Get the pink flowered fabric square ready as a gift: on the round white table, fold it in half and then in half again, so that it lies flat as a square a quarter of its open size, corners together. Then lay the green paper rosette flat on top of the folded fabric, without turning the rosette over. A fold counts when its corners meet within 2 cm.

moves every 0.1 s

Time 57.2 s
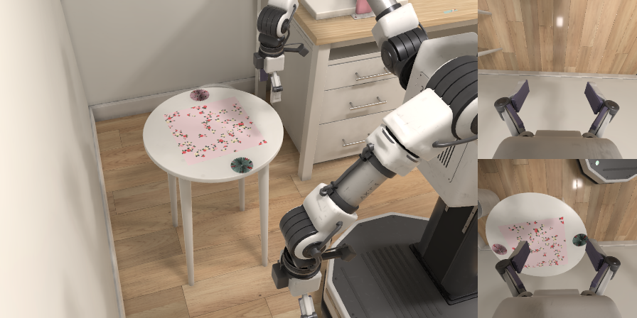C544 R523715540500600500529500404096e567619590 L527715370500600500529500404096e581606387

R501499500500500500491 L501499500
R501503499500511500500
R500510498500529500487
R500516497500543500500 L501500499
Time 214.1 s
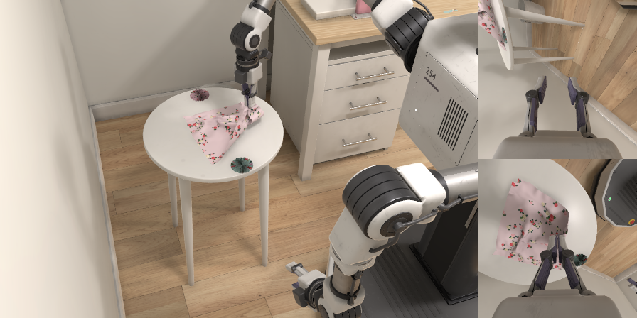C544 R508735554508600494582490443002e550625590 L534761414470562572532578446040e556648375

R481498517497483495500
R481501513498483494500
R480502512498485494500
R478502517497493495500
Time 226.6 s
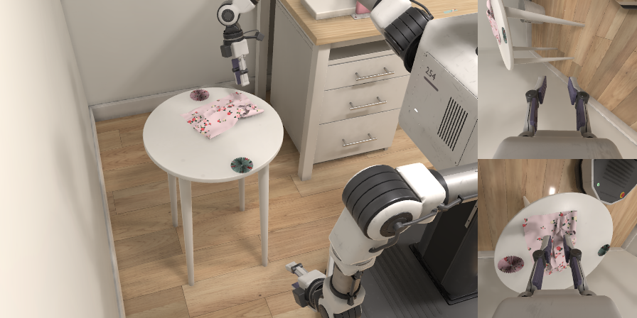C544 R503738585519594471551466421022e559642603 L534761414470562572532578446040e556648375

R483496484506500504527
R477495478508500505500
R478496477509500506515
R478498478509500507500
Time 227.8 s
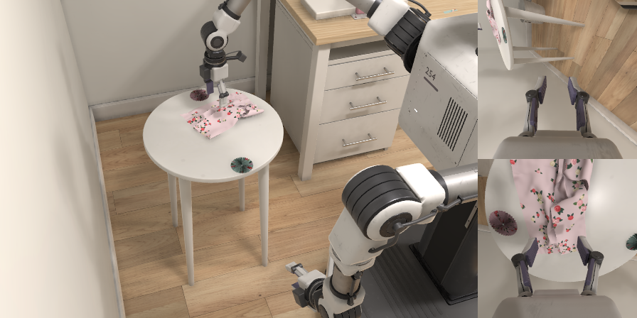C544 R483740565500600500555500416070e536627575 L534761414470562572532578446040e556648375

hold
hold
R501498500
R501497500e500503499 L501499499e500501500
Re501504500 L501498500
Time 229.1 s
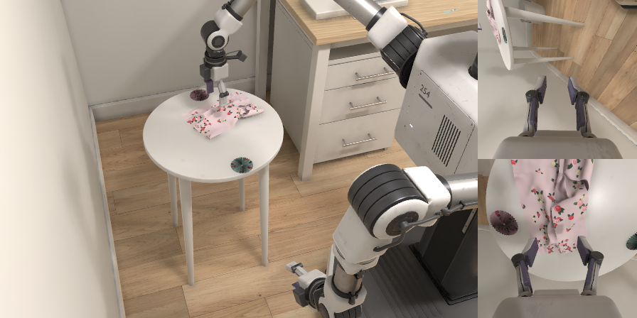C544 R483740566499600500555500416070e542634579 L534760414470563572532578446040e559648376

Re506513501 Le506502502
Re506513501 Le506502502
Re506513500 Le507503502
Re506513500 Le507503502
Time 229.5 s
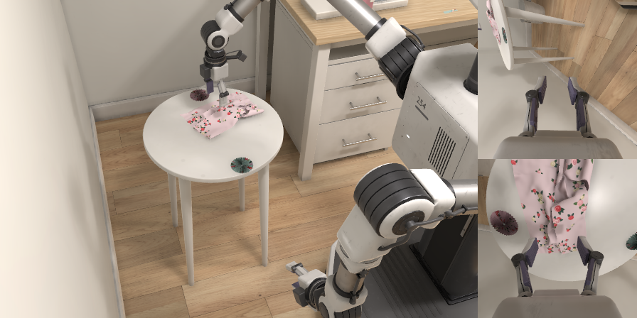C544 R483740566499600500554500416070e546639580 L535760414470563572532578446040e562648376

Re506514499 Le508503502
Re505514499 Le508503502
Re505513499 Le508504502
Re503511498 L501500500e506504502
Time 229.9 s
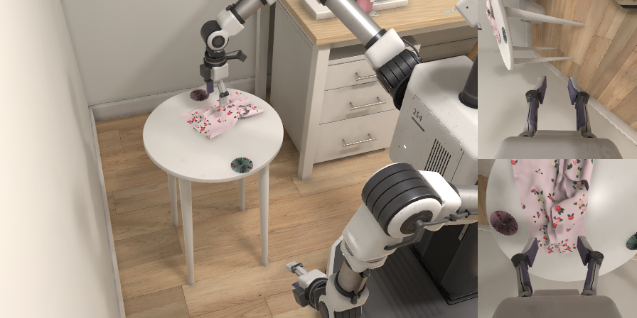C544 R483740566500600500555500416070e549644581 L534760414470563572532578446040e565649377

R501500499e501508497 Le504504502
Re499505497
hold
hold
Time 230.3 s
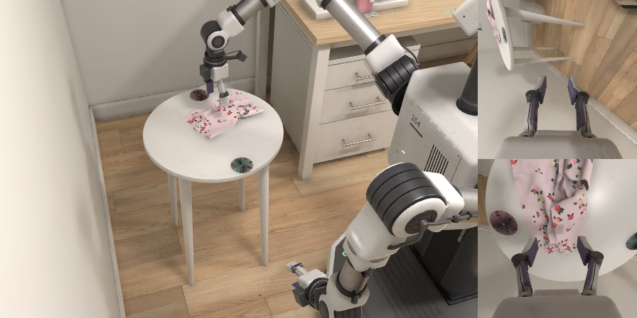C544 R483740565500600500555500416070e550646581 L534760414470563572532578446040e567649378

hold
R503500503493502497497
R504500505487504494494
R504500507483505493500
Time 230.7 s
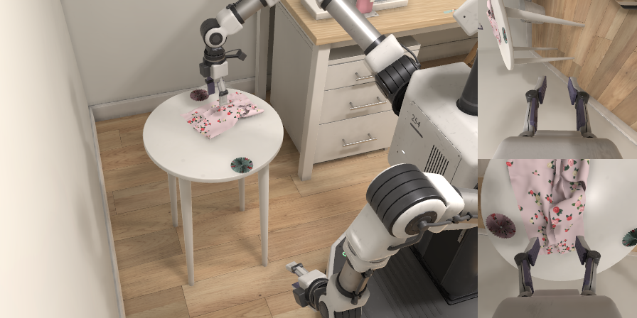C544 R483740566502600494553494415064e551648584 L535760414470562572532578446040e567649377

R504500506483505492497
R504500505483505492500
R504500505483505492497
R504500506483505492500
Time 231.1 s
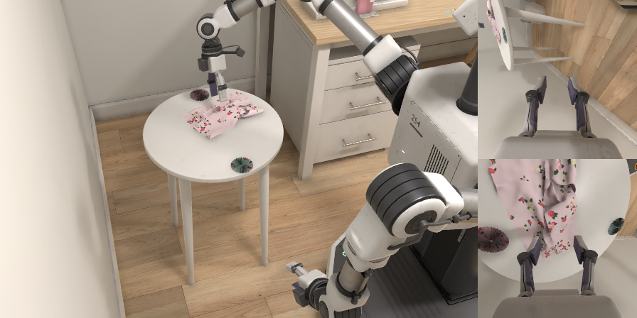C544 R485740569512594468544466417058e550655587 L534760414470562572532578446040e567649377

R504501506483505491497
R504501506483504491500
R505501505483504491497
R505501506484504490500
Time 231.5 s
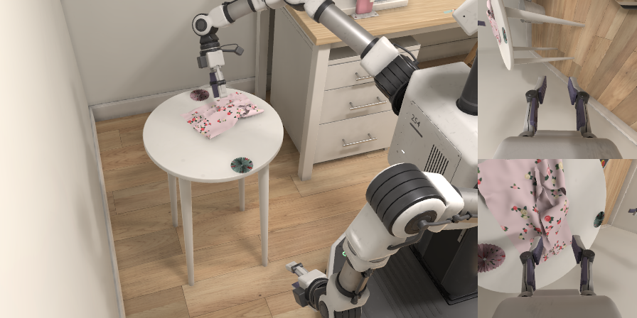C544 R485741571520583448535445424053e545663588 L534760414470562572532578446040e567649377

R504501505485504491500
R503500503490502494500
hold
hold
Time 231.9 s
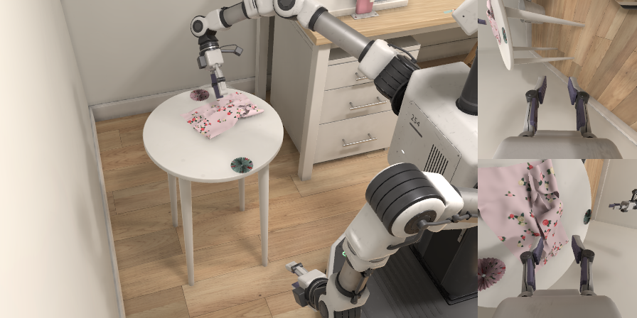C544 R486742573525571434525429434052e541670586 L534760414470563572532578446040e567649377

hold
hold
R499499498506499504500
R496500496512497507500
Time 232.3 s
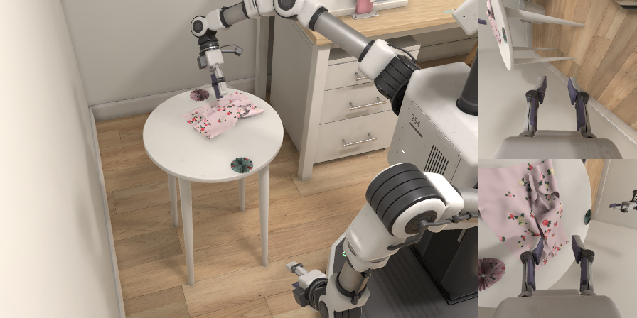C544 R486742573525573436526431432052e542669586 L534760414471562572532578446040e567649377

R495499494516496510500
R495499494517496510500
R494500494517496510500
R494500495517496509500
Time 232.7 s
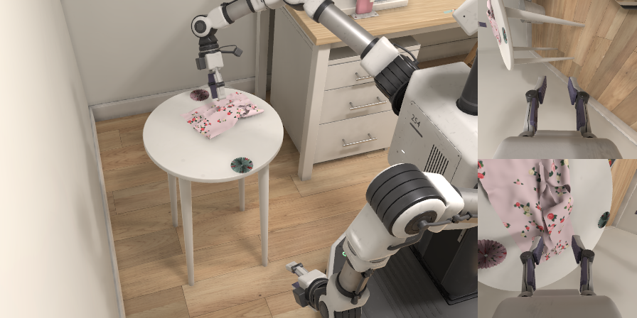C544 R484742571517588455538452421052e545660586 L535760414470562572532578446040e567649377

R494501495517496509500
R495501495517495509500
R495501494517495508500
R495502494517495508500
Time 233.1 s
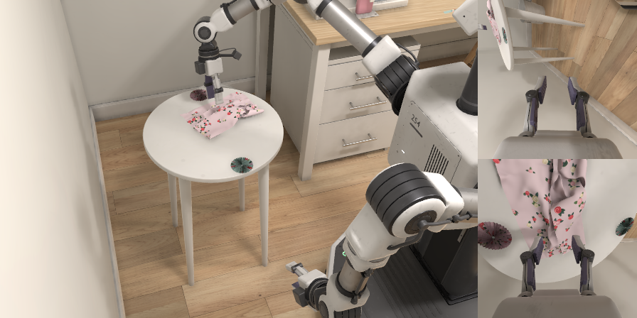C544 R481743569509597477548476416052e547654583 L535760414470562572532578446040e567649377

R495504494517495508500
R495506495516495507500
R497511496511497505500
R499517498506499503500
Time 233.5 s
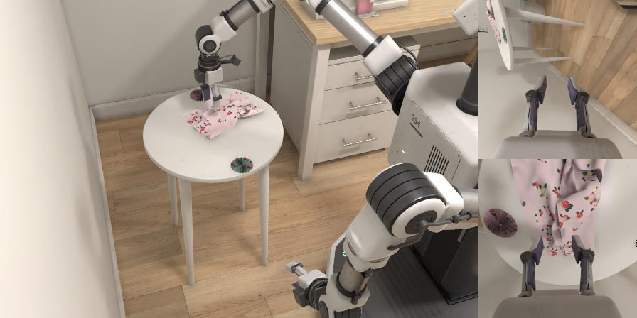C544 R479745567502600497554496416052e545649578 L535760414470562572532578446040e567649378

R500520499
R501519500
R501516499
R502513500
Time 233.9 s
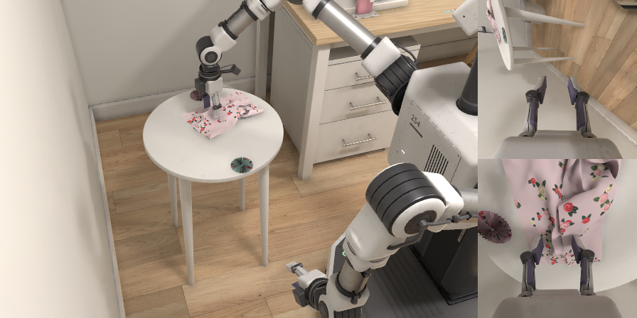C544 R478753567500600500554500416052e542652577 L534760414470562572532578446040e567649378

R502512500
R501510500
R501506499
hold
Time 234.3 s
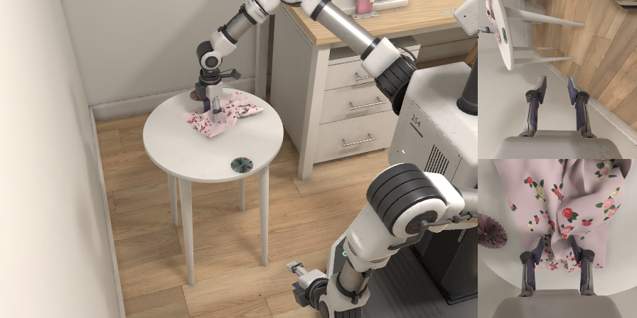C544 R479757567500600500554500416052e540654576 L535760414470562572531578446040e567649377

hold
hold
R502504499500499500504
R502504498500499500508
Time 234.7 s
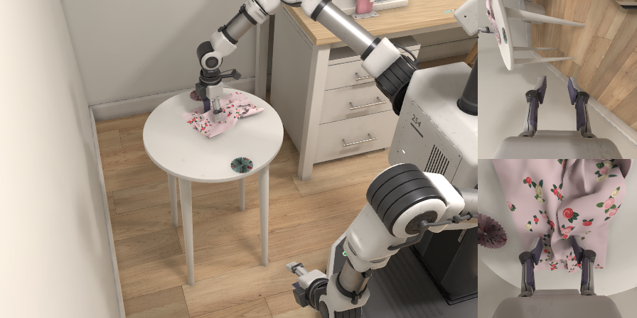C544 R479758567500600500555500416060e540654576 L535760414470562572532578446040e566650378

R503504497500500500500
R503503497500500500504
R503504497
R503503497500500500503
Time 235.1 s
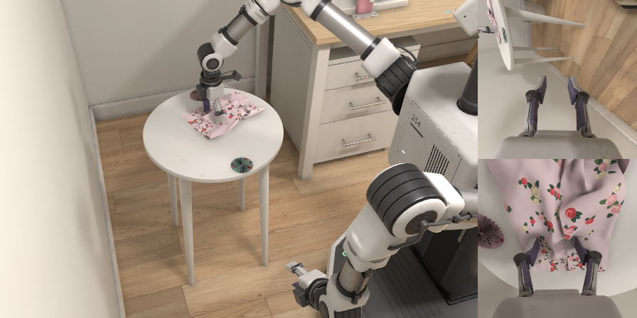C544 R479758566499600500555501416069e540654576 L535760414470562572531578446040e567649378

R504503497
R503503497500500500504
R503504497
R503503497499500500503
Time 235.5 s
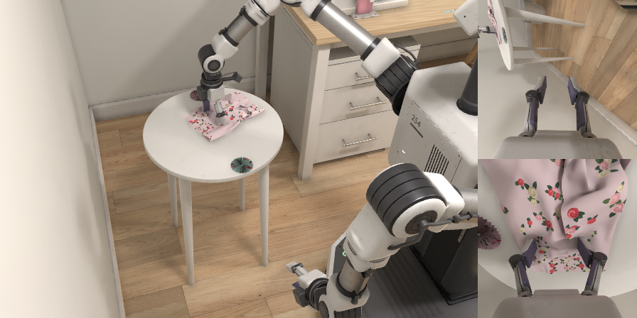C544 R480759565499600501555501416078e540654575 L535760414470562572531578446040e567649378

R504503497
R504503497500500499503
R504504496500500499500
R503503497500500500504
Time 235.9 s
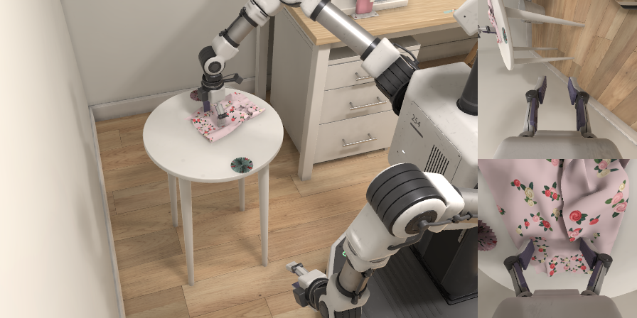C544 R481760564500600501555501416087e540654575 L535760414470562572532578446040e567649378

R503503497499500500500
R503502498
hold
hold
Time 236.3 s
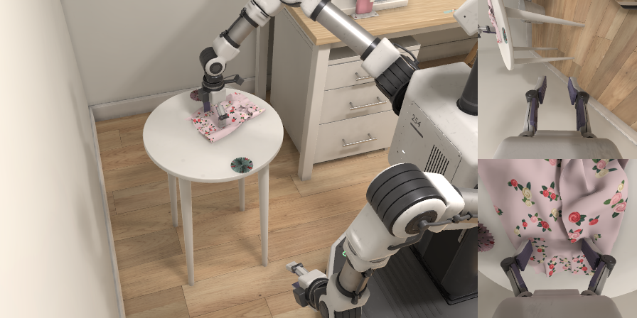C544 R481760563499600500555501416089e540654575 L535760414470562572531578446040e567649378

R502502499
hold
hold
R502498499499500499493
R502494500
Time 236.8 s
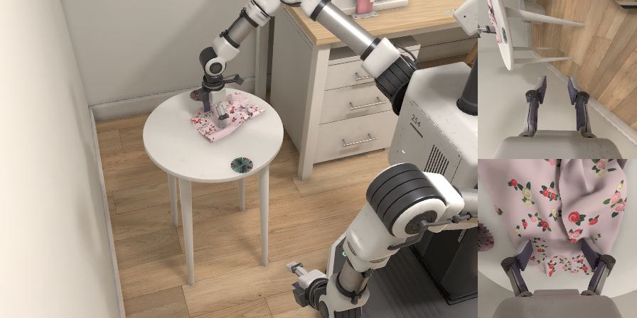C544 R481760563499600500555501416084e540653575 L534760414470562572532578446040e567649378

R502487500499500500493
R502481500500500500490
R504473502
R507470505499501499491
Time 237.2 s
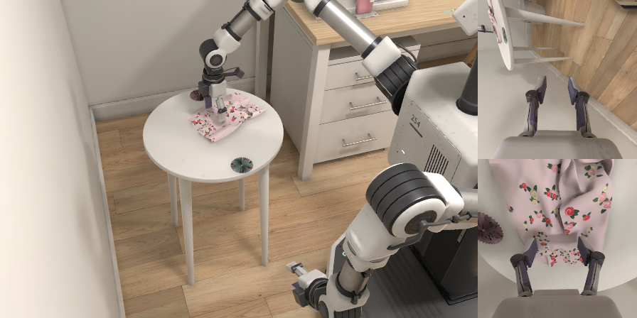C544 R482752564499600500555500416069e543651577 L534760414471562572532578446040e567649377

R509471508494502497500
R510476509489503495497
R509484507485504494500
R507489506483505493497
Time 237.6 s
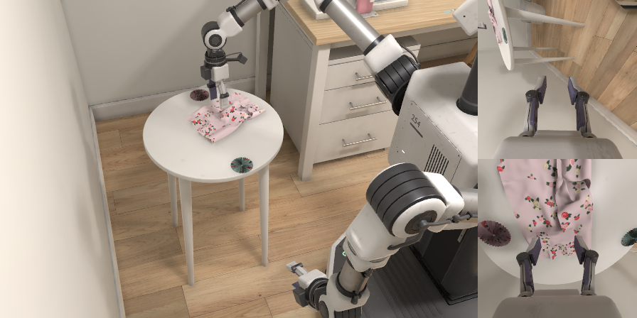C544 R485744567505599484550484415058e550651585 L535760414470562572531578446040e567649377

R506493505482505491500
R505494505482505491500
R505496504482505491500
R505496504483505491496
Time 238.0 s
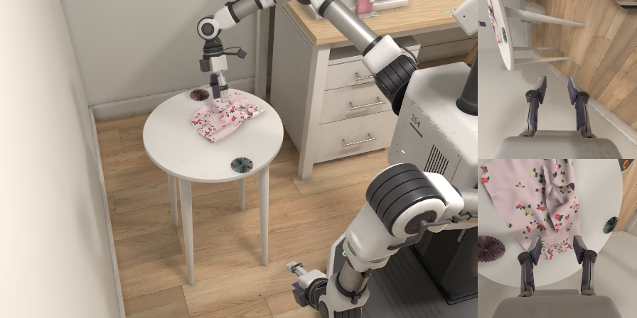C544 R486742569514592463542461418057e550657589 L534760414470562572532578446040e567649377

R505497504483504490500
R505498504483504490500
R505498503483504490500
R505499503484504491500
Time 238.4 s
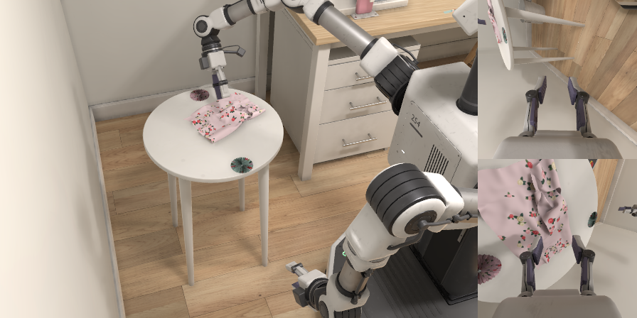C544 R488741571522578441530437428053e545664588 L534760414470562572532578446040e567649377

R504499502489502494500
hold
hold
hold
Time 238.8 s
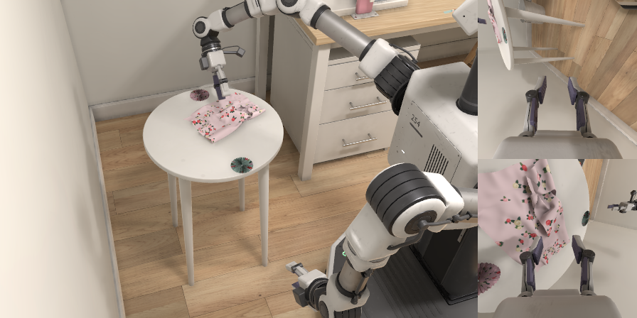C544 R488741571525570434526429434053e543668588 L534760414470562572532578446040e567649377

hold
R501499499
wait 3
R497500496507499504496
R491500493513498507493
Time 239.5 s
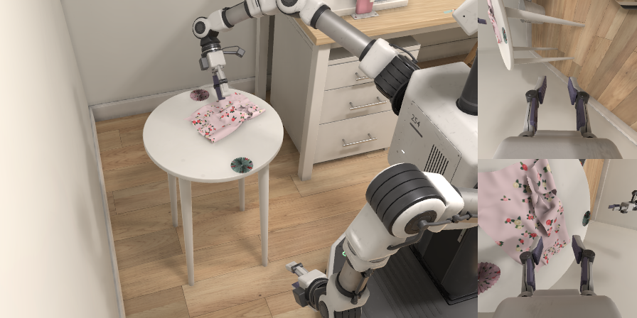C544 R488742571525571434526430434053e543667587 L534760414470562572532578446040e567649377

R488498491516497510500
R487499492517496510497
R487500492517495510500
R486500491517495509497
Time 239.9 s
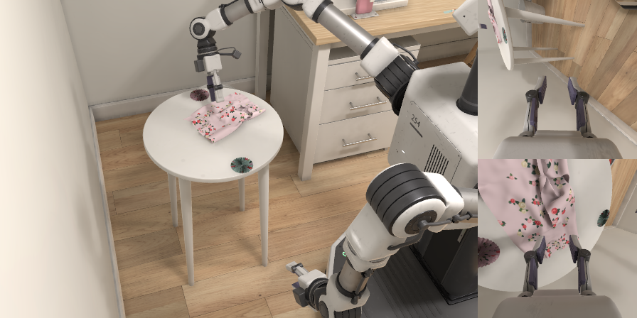C544 R482742568517588455538452421043e544659584 L535760414470562572532578446040e567649377

R486500491517496509500
R486500491517496509497
R486501490517495509500
R485502489517495508497
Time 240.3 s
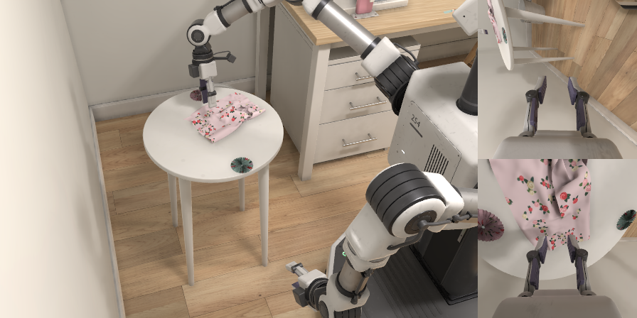C544 R476743564509597478548476416037e541653577 L534760414470562572532578446040e567649378

R483505489517496508500
R481507489516496507500
R483512489511497505500
R486517490506498503500
